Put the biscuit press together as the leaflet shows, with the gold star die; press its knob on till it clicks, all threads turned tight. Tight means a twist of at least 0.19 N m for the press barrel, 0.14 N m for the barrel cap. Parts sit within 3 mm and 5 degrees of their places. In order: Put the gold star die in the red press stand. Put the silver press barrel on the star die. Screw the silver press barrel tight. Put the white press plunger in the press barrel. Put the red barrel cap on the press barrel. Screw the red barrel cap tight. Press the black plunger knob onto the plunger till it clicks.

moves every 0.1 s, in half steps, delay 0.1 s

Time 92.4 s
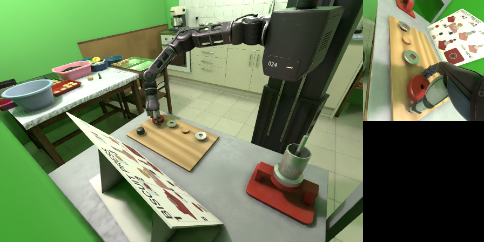C536 R461614421500600500514500401072t512497604i520582606m506582606r492533555l482533550e502537476

Rt500505500i500497500m500496500
hold
Rt500505500i500497500m500496500
Rt500505500i500497500m500495500
Rt500505500m500495500
Rt500505500i500497500m500495500
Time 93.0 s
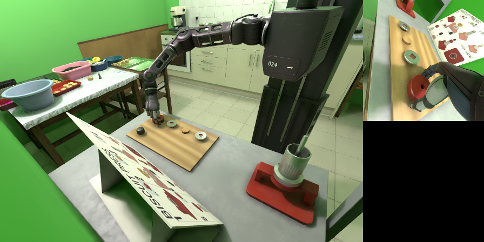C536 R461614421500600500514500401059t513505604i520577606m506575606r492533555l482533550e502537476

Rt500505500i500497500m500495500
Rt500499500m500500499
Rt500499500i500497500
hold
Ri500497499
Rt500506500i499500500m500497500
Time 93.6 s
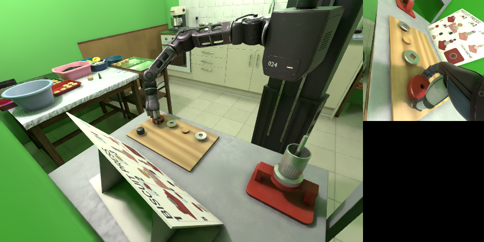C536 R461614421500600500514500401057t512504604i520574606m505575605r492533555l482533550e502537476

Rt501513500i499498500m500495500r500501498l500500498
Rt501518499i499495501m500492500r500500497
Rt501515499i500493500l501500498
Rt500514499i500491500m500490499r500500498l501500498
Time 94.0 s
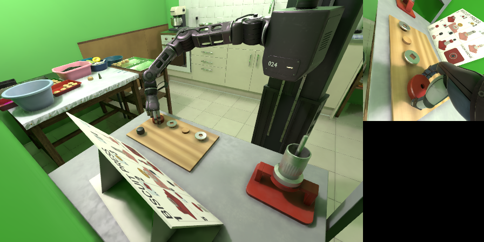C536 R461614421500600500514500401054t513507605i520574606m505574605r492534553l482533548e502537476

Rr500500498
Rt500515499i499492500r500500498l500500498
Ri499493500m499492499r500500498l500500498
hold
R503486499r500500498l500501498
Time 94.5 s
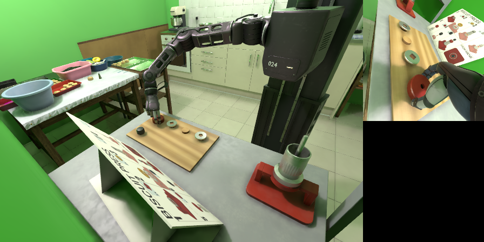C536 R461614421500600500514500401054t512507605i520573606m505573605r492533551l483533546e502537476

R504464498500498500500
R515440486500496500500
R535422467500494500500r500501499l500501499
R559422446500492500500
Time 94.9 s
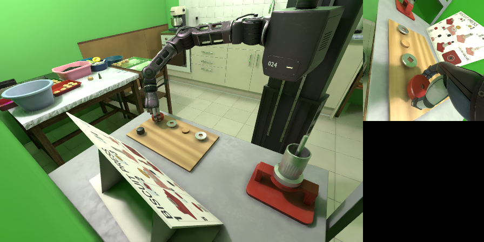C536 R462608420500600500515500401054t512507605i520574606m505573605r492533549l482534544e502534478

R574436432500492500500
R582450423500494500500
R586456420500494500500r499501499l500501499
R585456422500494500500e491470476
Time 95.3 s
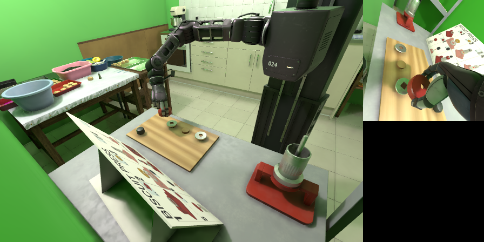C536 R476594406500600500520500402054t512507605i520574606m505573605r492534548l482535543e503527480

R587456421500492500500
R586456420
R587456418499494497500
R587456418498494499500r500501500e485464443
